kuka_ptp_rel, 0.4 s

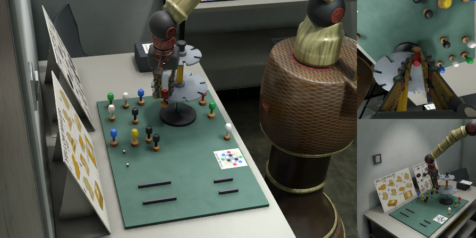R joints -9 21 32 81 -14 56 134, 607 37 174, -12 -23 -97, 90 -43 0, 22. Torso joints 256. Base. Camera 1054 1434 1146, -27 -76 -60, -95 31 4

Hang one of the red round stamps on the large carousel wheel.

PTP_REL {A1 0.38, A2 -0.72, A3 0.58, A4 1.11, A5 -0.26, A6 -1.04, A7 -0.05}
GRIP(33.8)
